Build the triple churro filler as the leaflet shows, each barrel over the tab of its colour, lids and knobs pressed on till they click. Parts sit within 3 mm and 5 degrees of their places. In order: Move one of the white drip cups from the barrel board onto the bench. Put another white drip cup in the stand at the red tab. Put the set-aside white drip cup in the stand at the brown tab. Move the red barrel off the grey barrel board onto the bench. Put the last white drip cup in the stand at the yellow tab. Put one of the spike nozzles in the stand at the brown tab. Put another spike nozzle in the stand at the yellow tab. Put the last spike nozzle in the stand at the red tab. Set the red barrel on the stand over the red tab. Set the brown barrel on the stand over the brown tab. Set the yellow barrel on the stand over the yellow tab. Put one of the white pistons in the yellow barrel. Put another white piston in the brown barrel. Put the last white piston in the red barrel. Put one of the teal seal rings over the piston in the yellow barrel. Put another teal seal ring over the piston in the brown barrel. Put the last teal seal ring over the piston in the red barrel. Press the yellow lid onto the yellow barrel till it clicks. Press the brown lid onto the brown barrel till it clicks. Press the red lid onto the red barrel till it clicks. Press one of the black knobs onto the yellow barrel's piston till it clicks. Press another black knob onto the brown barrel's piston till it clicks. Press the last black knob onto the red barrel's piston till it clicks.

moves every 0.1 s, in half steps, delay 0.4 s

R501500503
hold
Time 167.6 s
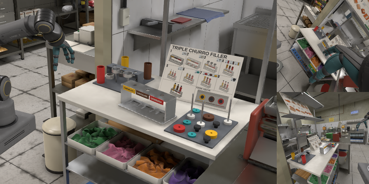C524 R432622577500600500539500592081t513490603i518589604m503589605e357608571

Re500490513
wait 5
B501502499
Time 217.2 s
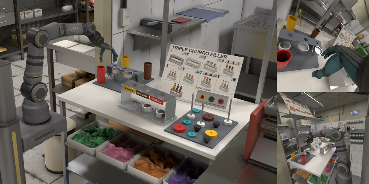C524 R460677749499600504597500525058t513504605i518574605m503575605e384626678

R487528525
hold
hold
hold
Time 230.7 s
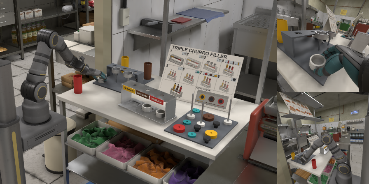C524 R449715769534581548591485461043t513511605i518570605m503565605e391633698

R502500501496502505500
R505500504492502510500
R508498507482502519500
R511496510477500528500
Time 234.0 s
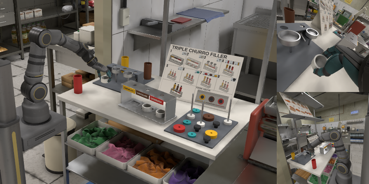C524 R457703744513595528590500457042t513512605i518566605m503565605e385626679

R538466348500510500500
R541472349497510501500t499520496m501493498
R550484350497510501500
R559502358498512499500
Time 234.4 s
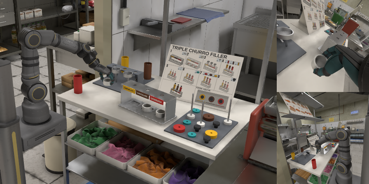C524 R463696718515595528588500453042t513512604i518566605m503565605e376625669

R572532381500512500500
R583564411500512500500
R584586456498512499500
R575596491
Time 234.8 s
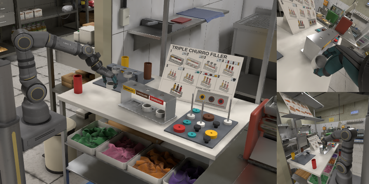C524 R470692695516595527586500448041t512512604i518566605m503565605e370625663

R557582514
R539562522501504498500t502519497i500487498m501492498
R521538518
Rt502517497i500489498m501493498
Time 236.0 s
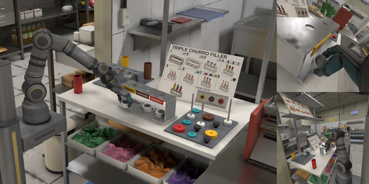C524 R489710682518595525581500441042t513511604i518566605m503565605e391627674

Rt501515498
Rt501517497i499489498m500494498
R501500503t501520496i499487497m500493498
R509504510
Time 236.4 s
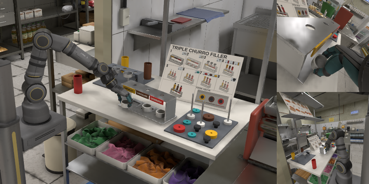C524 R489710682518595525581500441041t513511604i518566605m503565605e391627674

R515512518i500487498
R518518521
R515522518t501515498i499490499m501495499
R509516512t500505500i499497500m500498500
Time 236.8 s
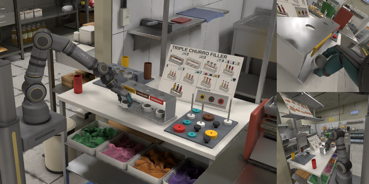C524 R489711682518595525581500441041t513511604i518566605m503565605e391627674

R504510506t500499500i499500500m500501500
Rt500499500i500501500m500501500
Rt500499500i500502500m500502500
Rt500498500i500502500m500502500
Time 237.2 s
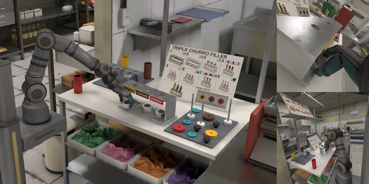C524 R491713685518595525581500441041t513512604i518566605m503565605e394627676

Rt500495500i500506500m500506500
Rt500494500i500506500m500507500
Rt500496500
Rm501503500
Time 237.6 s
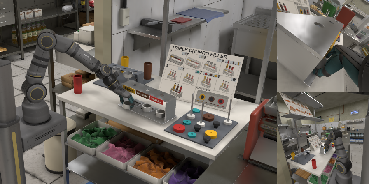C524 R491714685518595525581500441046t513509605i518568605m503566605e395628677

R501500498
R498500489503500497500
R494500476506500496500t500503500i500498500m500497500
R488500468t500508500i500492500m500491500
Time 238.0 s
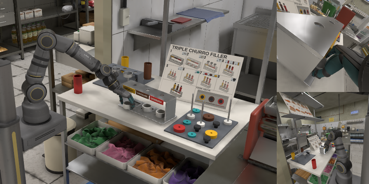C524 R491714685518595525581500441057t513504605i518574605m503573605e395628677

R482502466t500512500i500489500m500488500
R481500470500500500500t500511500i500489500m500488500
R482500474497500503500t500510500i500488500m500488500
Rt500510500i500494500m500495500
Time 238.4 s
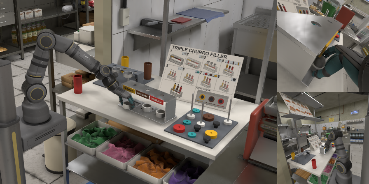C524 R491714684520594526581500441055t513505605i518573605m504572605e394628676

R494500492494500504500t500503500i500494500m500496500
R502500501t500504500m500498500
R509500510497500501500t500502499i500497499
R515500516505500498500t501509498i500494498m500496499
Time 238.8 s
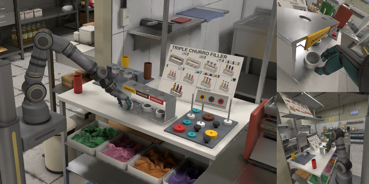C524 R488714679520594527581500441028t513518605i518559606m504557605e392627674

R520500522512500491500t500502500i500498500m500499500
R526502528521500484500t500506498i500496499m500498499
R530504534526500480500t499498501i500503501m500502500
R530508534528500480500
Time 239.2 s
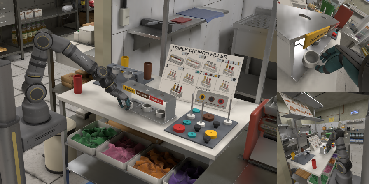C524 R488714679518595525581500441020t513522605i518555605m504555605e392627674

R528504534526500482500
R522500527519500488500
R518498521512500490500
R514498514m500502502
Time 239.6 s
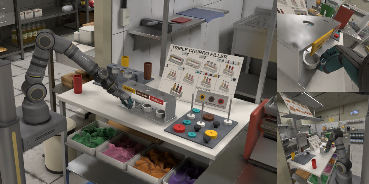C524 R492714683525591534581500441014t513526604i518553605m504554605e394627676

hold
hold
Rm499501501
hold
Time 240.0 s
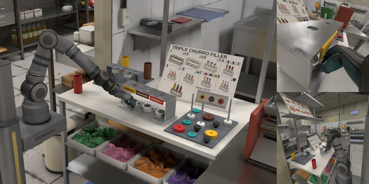C524 R495715688531585543581500441018t512524605i518555605m504554604e396629682

hold
R494504494496500505500
R488504485493500508500
R481502476485500512500e494488439
R477498468480500514500e489488436
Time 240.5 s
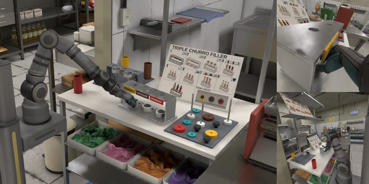C524 R496714688532584544581500441018t512524605i518555605m503554605e396630685

R474492467475500517500m500502501
R472480465474500518500m500503501
R471470468476500519500
R473464475481498517500m500500499
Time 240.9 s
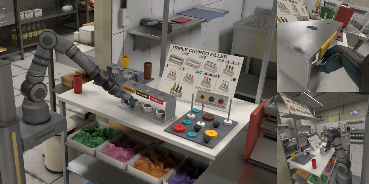C524 R494715686529587540581500441017t512524605i518555605m503553605e396629680

R474464484485494514500
R471468492485484512500m500499500
R467470499483476511500
R461472501478468513500
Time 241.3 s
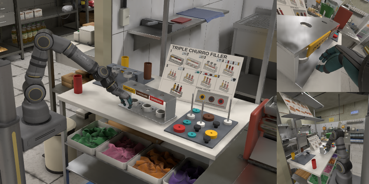C524 R490712680522593528580499441019t512524605i518555605m503556606e393627673

R456474503476462515500
R454472505474460514500
R452474504474458512500
R454474505475462510500
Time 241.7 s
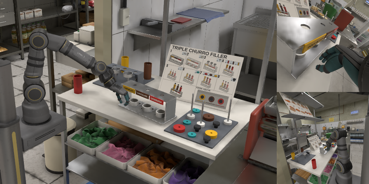C524 R485707678514597522585500447018t512524605i518555605m503555605e387626671

R460478505478466509500t500497500i500503500m500503500
R469482504481474506500t500492500i500508500m500508500
R480488503485482505500t500489500i500510500m500510500
R489494502
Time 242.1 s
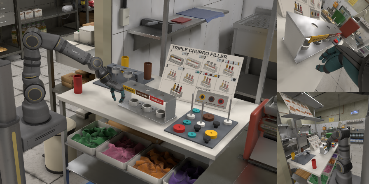C524 R478703679504599510594499466018t512524605i518555605m503555605e381625669

hold
hold
R500500500500498500500
hold
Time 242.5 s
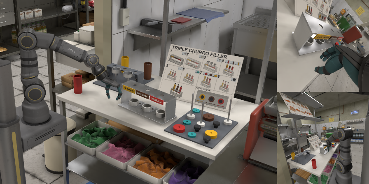C524 R473701679501600501598500479035t512516605i518563605m503563606e375625667

hold
hold
R502498501t501501500
R501484503502500501500t501495500i500505500m500505500
R502466505t500489500i500511500m500511500
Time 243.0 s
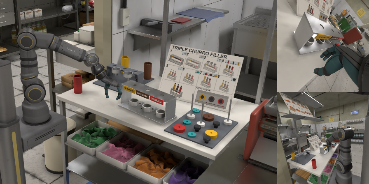C524 R472700679500600500598500480040t512513605i518565605m503565606e375625667

R505438521507500498500t500487500i500512500m500512500
R510418542511502498500
R519414573516502497500
R524428600518502498500
R531452622518500496500
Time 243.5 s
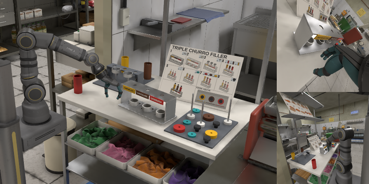C524 R472699679500600500598500481049t513509605i518570606m503570606e374625667

R532474635518500496500
R534488642518500496500
R533498644518502496500
R533502644518502496500
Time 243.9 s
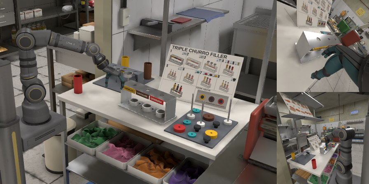C524 R474688685501600506598500480066t513500605i518578606m503578606e374625666

R533504644518502496500
R533504644518500496500
R533504644517500495500
R533504644517500493500
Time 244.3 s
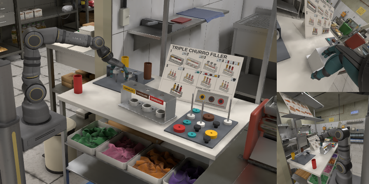C524 R479683708503599516598500479066t513499605i518578605m503578606e381625671

R532508641519502494500
R529518625518502496500
R525532607517500495500
R517538572512500496500
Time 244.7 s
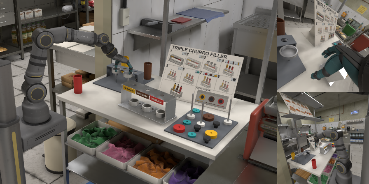C524 R484684730505597524598501479066t513499605i518578605m503578606e391627679

R510538542
R504526518
R502514507503500499500
hold
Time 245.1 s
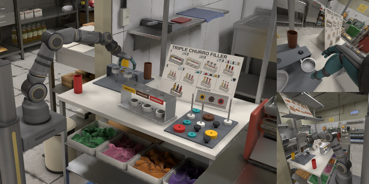C524 R489686750507594533598500478066t513499605i518578605m503578606e400632688

hold
hold
hold
hold
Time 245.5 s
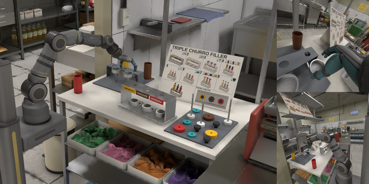C524 R490691756508593536598500478066t513499605i518578605m503578606e402634691

R501518498
R501534498t500502500i500498500m500498500
R501548498t500507500i500492500m500492500
R500546500t500511500i500489500m500488500
R500534500t500511500i500489500m500489500
Rt500509500i499500500m500498500
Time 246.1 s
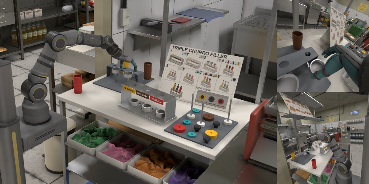C524 R490691756509593536598500478066t513499605i518578605m503578606e402634691

Rt500505500i499499500
Rt500511500i499494500m500497499
Rt500514499i500489499m500493499
hold
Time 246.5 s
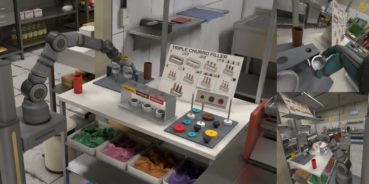C524 R490698755509593536598500478051t513506605i518569606m503569606e402635692

Rt500516498i500489499m501492499
hold
hold
Rm500493499
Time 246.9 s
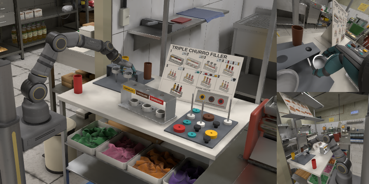C524 R490698755509593536598499478049t513508605i518569606m503570605e403635692

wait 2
R500488500
R501468498
R505436485
R513406464
R523398436
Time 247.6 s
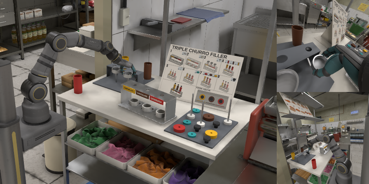C524 R490699755509593536598499478048t513508605i518568606m504569605e403635692

R532402412499500502500
R540418389
R545432376497500501500
R545444369
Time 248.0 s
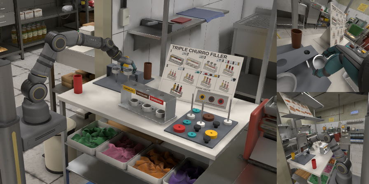C524 R490692754509593536598500478048t513508605i518568606m503569605e402634690

R546450366
R546450366498500499500
R549452364
R549452364
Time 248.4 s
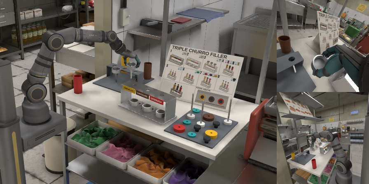C524 R496678739508593536597500478048t513508605i518568606m503569605e400631683

R549452364497500501500
R547452364
R546454366e537514462
R544462371498500499500
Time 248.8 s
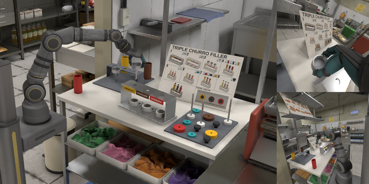C524 R503671719508593535598500478048t513508605i518568606m503569605e400630678

R540476383
R534498406
R525518430
R516530457
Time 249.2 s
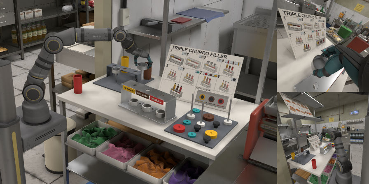C524 R509665701507594534598500478048t513508605i518568606m503569605e404631673

R509532476
R503528491
R501520496
hold
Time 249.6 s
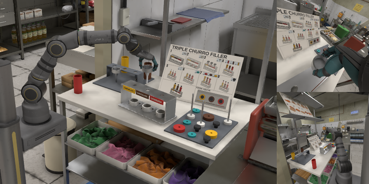C524 R516662683508594534598500478048t513508605i518568606m503569605e409633668

hold
hold
hold
hold
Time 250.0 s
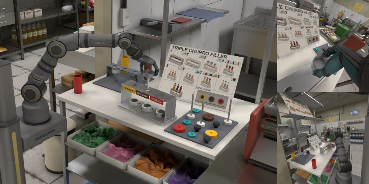C524 R517667680508594534598500478048t513508605i518568606m503569605e409634667

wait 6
R499500502
hold
hold
hold
R499516502
R499534504
R501562504
R501580504
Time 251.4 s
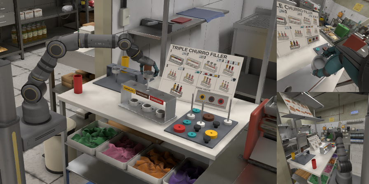C524 R517667680508594534598500478048t513508605i518568606m503569605e409633667

R499584502498500499500
R499574502
R499556502
R499540502
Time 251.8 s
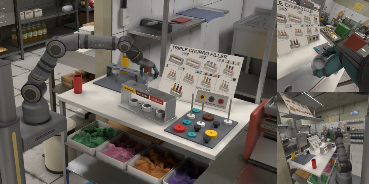C524 R517670680508594534598500478048t513508605i518568606m503569605e409633667

R499524502
R500512500
hold
hold
